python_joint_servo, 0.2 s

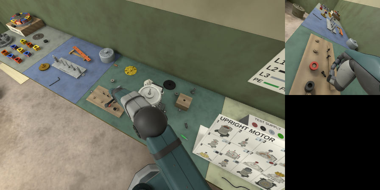R joints -90 67 67 9 3, 49 722 823, -3 0 -100, 5 100 0, 0, tips 17 38 105, 19 55 107, 7 43 68. Torso joints 672. Base. Head 58 58. Camera -24 232 1609, 28 45 -85, 85 -53 0
arm.servo_j([-1.562, 1.173, 1.172, 0.149, 0.049])
arm.gripper.move(0.000)
arm.move_thumb(0.017, 0.038, 0.105)
arm.move_index(0.019, 0.055, 0.107)
arm.move_middle(0.007, 0.043, 0.068)
torso.move(0.672)
base.move(0.000, 0.000, 0.000)
head.move(1.014, 1.012)

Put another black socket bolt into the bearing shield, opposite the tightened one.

arm.servo_j([-1.565, 1.163, 1.223, 0.108, 0.103])
arm.gripper.move(0.006)
arm.move_thumb(0.017, 0.032, 0.106)
arm.move_index(0.018, 0.062, 0.108)
arm.move_middle(0.007, 0.044, 0.073)
head.move(1.012, 1.011)
